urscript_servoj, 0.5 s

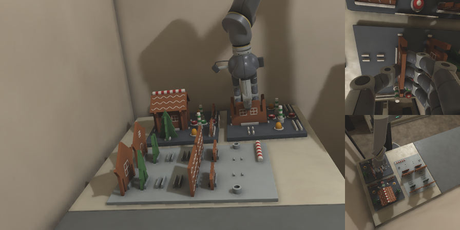R joints 11 40 -21 111 2 35 50, 490 -279 98, -5 -13 -99, -10 -99 14, 2, tips 0 -14 176, 30 12 178, 0 12 178, -30 12 178. Torso joints 883. Base. Camera 650 856 446, 9 -95 -30, -99 -5 -13
servoj([0.1984, 0.6980, -0.3651, 1.9408, 0.0283, 0.6097, 0.8760])
rq_move(251)
set_thumb([0.000, -0.014, 0.176])
set_index([0.030, 0.012, 0.178])
set_middle([0.000, 0.012, 0.178])
set_ring([-0.030, 0.012, 0.178])
set_torso([0.883])
set_base([0.000, 0.000, 0.0000])

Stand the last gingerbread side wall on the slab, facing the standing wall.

servoj([0.2234, 0.6819, -0.3434, 1.9794, 0.0648, 0.5390, 0.8699])
rq_move(255)
set_thumb([0.000, -0.012, 0.175])
set_index([0.030, 0.010, 0.177])
set_middle([0.000, 0.011, 0.177])
set_ring([-0.030, 0.010, 0.177])
set_base([0.000, 0.000, -0.0002])
